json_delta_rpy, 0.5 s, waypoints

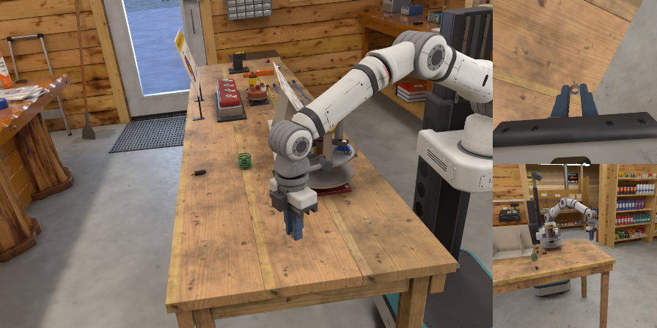R 385 -638 96, 0 0 -100, 88 48 0, 16. Base. Camera 1104 -730 638, -89 0 -45, 5 99 -9

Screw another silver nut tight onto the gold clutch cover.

{"arm": {"position": {"x": -115.0, "y": 42.4, "z": 140.9}, "rotation": {"roll": 0.5, "pitch": 0.1, "yaw": 17.6}, "grip": 0.00}, "base": {"forward": -0.2, "left": 0.0, "turn_left": 0.0}}
